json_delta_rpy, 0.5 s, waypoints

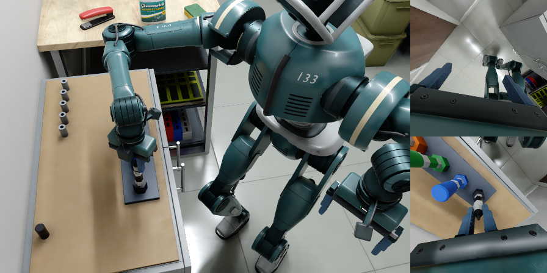R 455 -176 139, 0 -1 -100, -35 94 0, 18. L 298 320 276, 0 0 -100, 0 -100 0, 110. Base. Camera 751 322 939, -48 -43 -77, -70 71 4

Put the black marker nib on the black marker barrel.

{"right": {"position": {"x": -0.8, "y": -1.6, "z": -1.2}, "rotation": {"roll": -0.2, "pitch": -0.3, "yaw": -65.2}, "grip": 0.00}, "left": {"position": {"x": 0.2, "y": -0.1, "z": 0.0}}, "base": {"forward": -0.1, "left": -0.2, "turn_left": 0.0}}
